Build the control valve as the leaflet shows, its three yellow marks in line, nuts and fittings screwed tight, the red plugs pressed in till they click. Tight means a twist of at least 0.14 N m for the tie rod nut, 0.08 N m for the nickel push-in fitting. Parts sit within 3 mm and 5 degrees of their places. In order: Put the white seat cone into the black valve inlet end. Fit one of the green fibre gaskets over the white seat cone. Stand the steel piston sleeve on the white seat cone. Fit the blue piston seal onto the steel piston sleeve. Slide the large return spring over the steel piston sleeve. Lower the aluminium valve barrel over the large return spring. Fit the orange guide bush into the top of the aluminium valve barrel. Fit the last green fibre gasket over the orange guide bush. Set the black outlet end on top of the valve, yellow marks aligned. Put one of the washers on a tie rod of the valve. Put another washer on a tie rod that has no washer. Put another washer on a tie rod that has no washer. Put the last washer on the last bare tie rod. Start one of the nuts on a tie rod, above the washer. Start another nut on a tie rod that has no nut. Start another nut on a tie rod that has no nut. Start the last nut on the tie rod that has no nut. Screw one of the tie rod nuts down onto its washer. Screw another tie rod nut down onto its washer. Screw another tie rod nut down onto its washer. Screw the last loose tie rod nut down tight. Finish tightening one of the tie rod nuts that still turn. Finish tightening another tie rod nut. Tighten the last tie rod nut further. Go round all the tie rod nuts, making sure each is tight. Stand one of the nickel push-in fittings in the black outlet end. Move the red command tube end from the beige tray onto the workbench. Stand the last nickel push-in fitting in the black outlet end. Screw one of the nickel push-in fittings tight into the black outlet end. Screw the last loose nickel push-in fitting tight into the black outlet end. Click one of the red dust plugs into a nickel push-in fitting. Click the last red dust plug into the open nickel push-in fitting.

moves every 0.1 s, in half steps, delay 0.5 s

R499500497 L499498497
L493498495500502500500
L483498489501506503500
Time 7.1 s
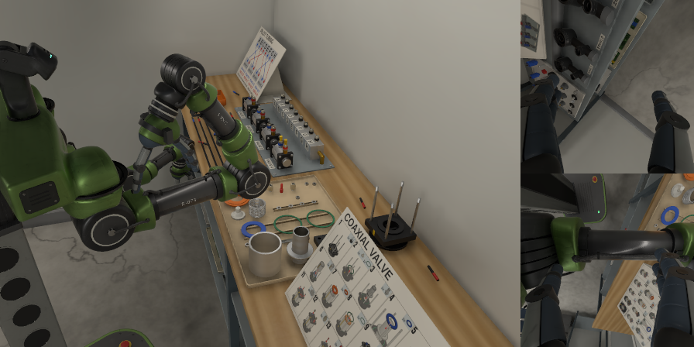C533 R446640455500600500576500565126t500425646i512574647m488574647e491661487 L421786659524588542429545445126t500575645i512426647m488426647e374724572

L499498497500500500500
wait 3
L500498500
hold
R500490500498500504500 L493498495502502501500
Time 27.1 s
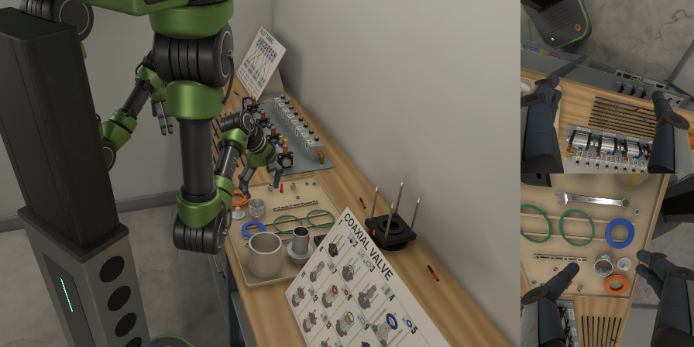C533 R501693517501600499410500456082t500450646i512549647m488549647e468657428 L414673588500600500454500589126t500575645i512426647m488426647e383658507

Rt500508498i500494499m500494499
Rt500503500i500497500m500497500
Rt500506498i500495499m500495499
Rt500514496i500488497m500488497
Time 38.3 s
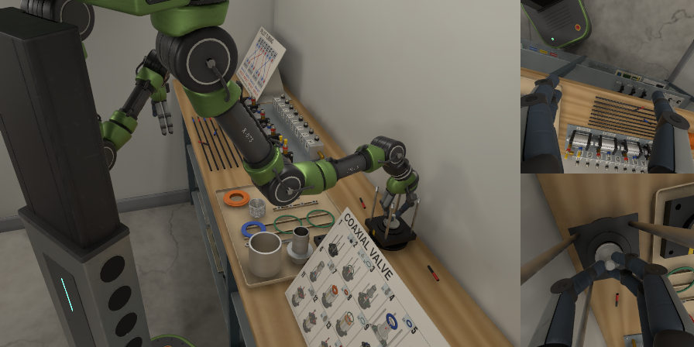C533 R602708505497600499402496481003t500490645i512514647m488507646e510647461 L415673588500600500454500589126t500575645i512426647m488426647e383658507

R498520499
R496522499
R494520500i500486494m500499499
hold
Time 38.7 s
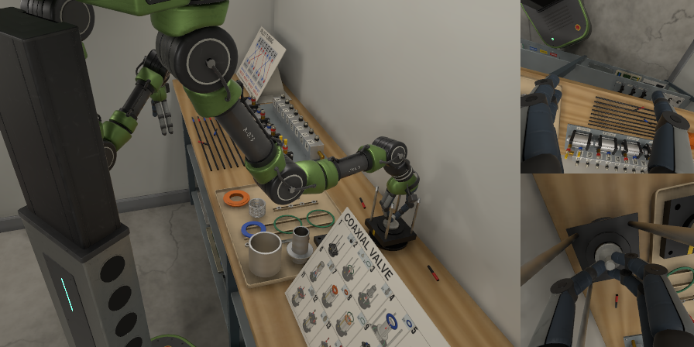C533 R602709505495600499402494481003t500490645i512514647m488507646e511646461 L415673588500600500454500589126t500575645i512426647m488426647e383658507

hold
hold
hold
R498498499
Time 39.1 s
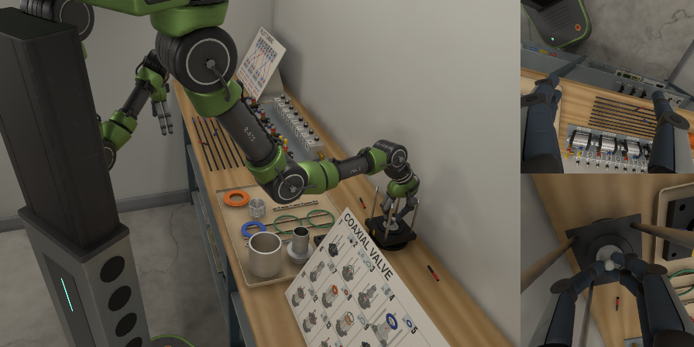C533 R602712505494600499402494481003t500490646i512513647m488506646e512645462 L415673588500600500454500589126t500575645i512426647m488426647e383658507

hold
Rt500507497i500489496m500499500
Rt500502499i500496499m500499500
R498496499t500499500i500501500m500501500
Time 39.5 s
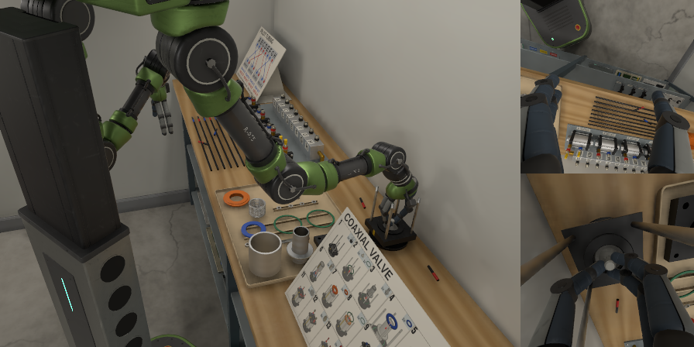C533 R602713505495600499402494481003t500490646i512514647m488506646e512646462 L415673588500600500454500589126t500575645i512426647m488426647e383658507

R498492499t500498500i500502500m500502500
R498486499t500497500i500503500m500504500
R498468499t500496500i500504500m500505500
R498446499t500487500i500512499m500516500
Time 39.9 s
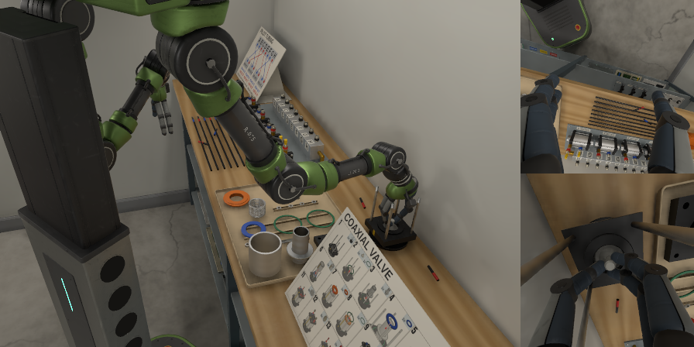C533 R602713505495600499402494481003t500490646i512514647m488507646e512646462 L415673588500600500454500589126t500575645i512426647m488426647e383658507

R498418499t500481500i500518499m500522501
R496394499t500475500i500524500m500527501
R496378499t500473500i500526500m500528501
R491374497500502500500t500472500i500527500m500529500
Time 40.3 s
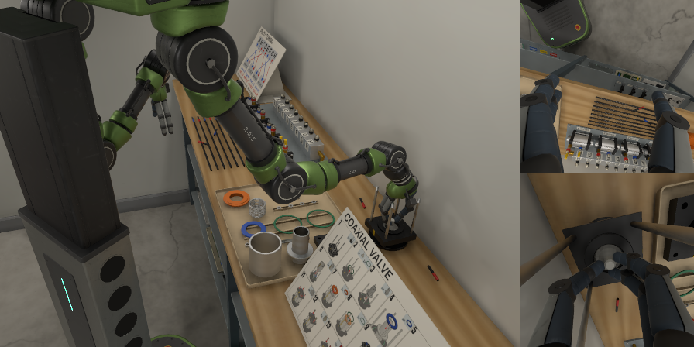C533 R602712505495600499402494481008t500488646i512517647m488508646e512646462 L415673588500600500454500589126t500575645i512426647m488426647e383658507

R471386491500512500500t500478499i500520499m500523499
R444408484498522499500i500511499m500514499
R405440474499538497500
R374466466499552497500
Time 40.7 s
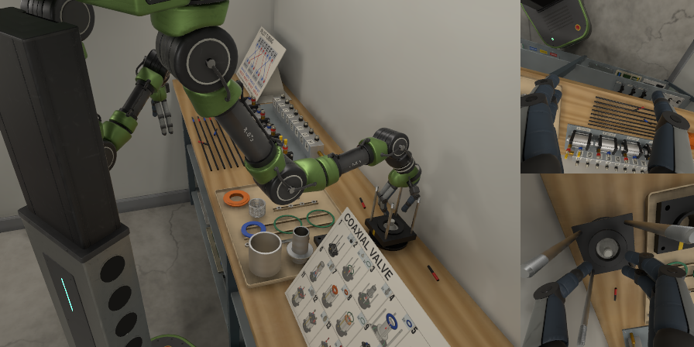C533 R602700505495600499402495481052t500465646i512537647m488532647e511646461 L415673588500600500454500589126t500575645i512426647m488426647e383658507

R354484469499562497500
R349492481499568497500m500501500
R357498513499570497500
R370504546499570497500
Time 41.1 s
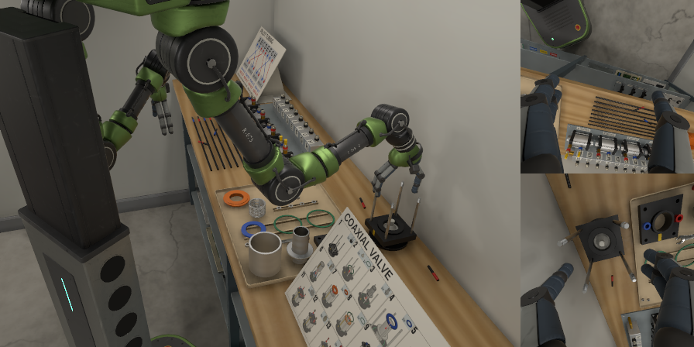C533 R599684504495600499401495486100t500441646i512559647m488557647e510647461 L415673588500600500454500589126t500575645i512426647m488426647e383658507

R391524575499566497500
R411548586499558497500
R429582582499548497500
R443612573498540499500
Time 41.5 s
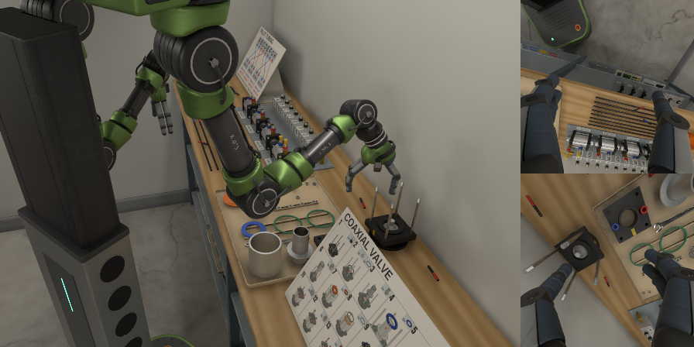C533 R576680500497600500402497519103t500439645i512560647m488559647e496653457 L414673588500600500454500589126t500575645i512426647m488426647e383658507

R454630562500532500500
R460634551500528500500
R468612541501522498500
R476584530501516498500
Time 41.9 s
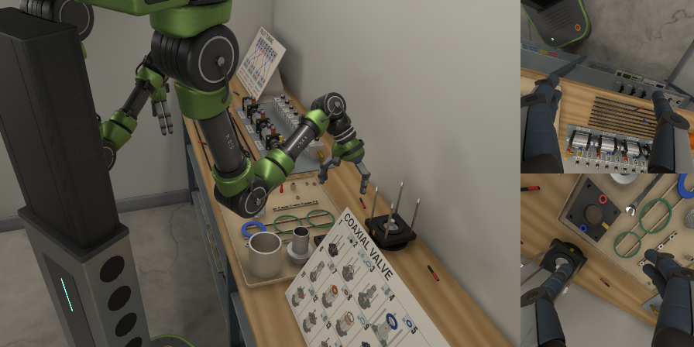C533 R559684511499600501414499551103t500439645i512560647m488559647e489654458 L415673588500600500454500589126t500575645i512426647m488426647e383658507

R485550518
hold
hold
R498502499502500501500
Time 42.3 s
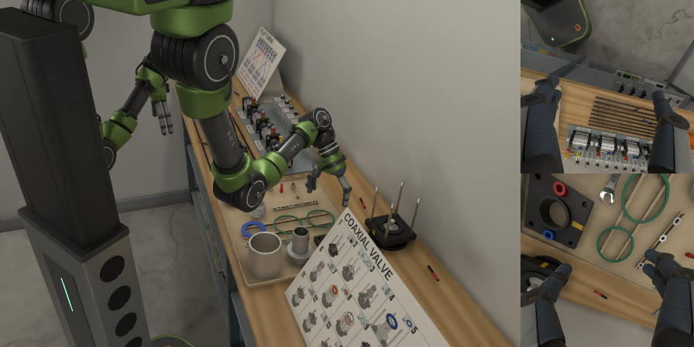C533 R553701520499600500423500564103t500439645i512560647m488559647e488654462 L415673588500600500454500589126t500575645i512426647m488426647e383658507

hold
hold
hold
hold
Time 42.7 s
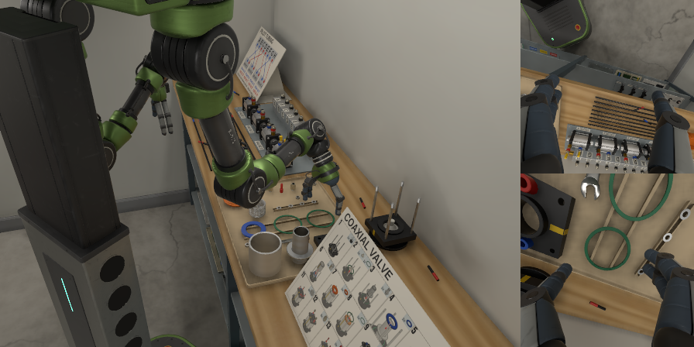C533 R550712524500600500428500569103t500439645i512560647m488559647e488653465 L415673588500600500454500589126t500575645i512426647m488426647e383658507

hold
R499508497
R499522497
R499542497
R500558496
R501562498
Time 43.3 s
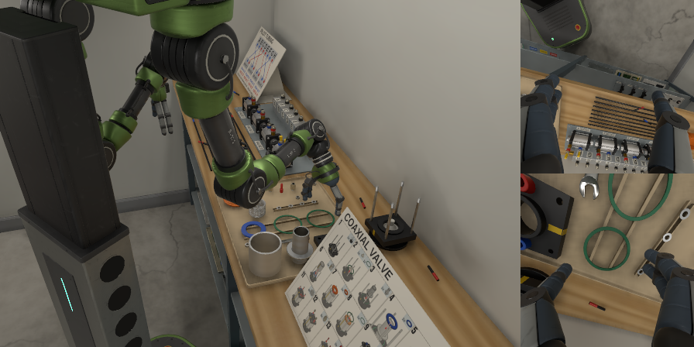C533 R550712524500600501428499569103t500439645i512560647m488559647e488653465 L415673588500600500454500589126t500575645i512426647m488426647e383658507

R499556497
R499542497
R499526497
R499514497
